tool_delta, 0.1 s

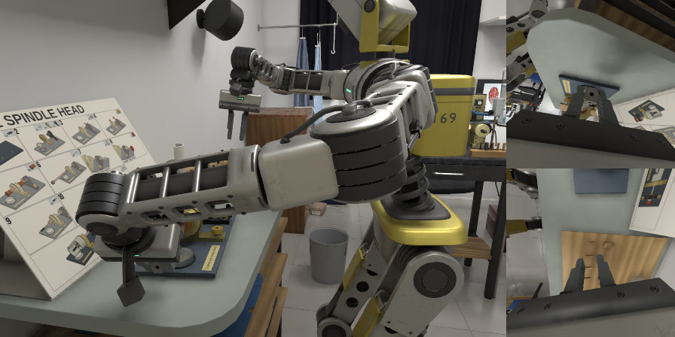R -53 179 1030, -15 99 2, -98 -14 -10, 23. L -161 307 545, 6 75 66, -100 1 8, 25. Base. Camera 1229, -1 26 97, 100 2 0

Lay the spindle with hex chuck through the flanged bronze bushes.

R500500500 L479500517500499500476 B500500500
